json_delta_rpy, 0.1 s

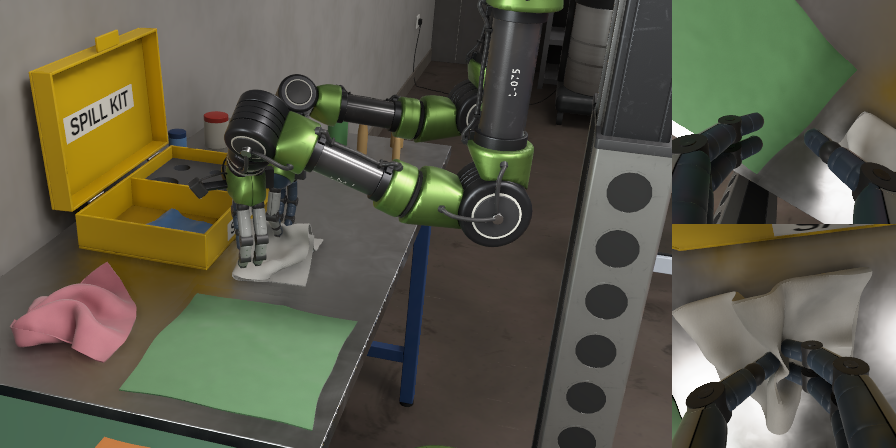R 458 8 63, 1 0 -100, -1 -100 0, 0, tips 0 -11 145, 12 5 146, -12 4 146. L 431 250 137, 0 0 -100, 57 -82 0, 36, tips 0 27 146, 12 -26 147, -12 -26 147. Base. Camera 22 1288 713, 23 -87 -43, -96 -27 4

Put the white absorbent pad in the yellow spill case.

{"right": {"position": {"x": -0.1, "y": -0.1, "z": 5.3}}}
